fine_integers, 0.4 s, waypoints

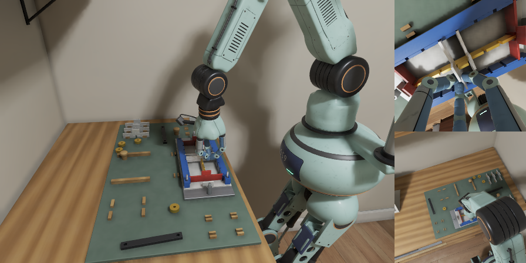R 375 27 912, -7 -12 -99, -82 -55 13, 1, tips 0 -8 145, 10 5 147, -7 2 144. Base. Camera 524 690 1353, -14 -87 -47, -99 15 2
37489,2746,91222,26519,-14088,-117,147,0,-794,14525,968,529,14653,-689,222,14396,0,0,0

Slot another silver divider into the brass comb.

37782,2744,90832,26530,-14072,-106,0,0,-155,14193,-74,-221,13980,-52,29,14073,-2,0,0
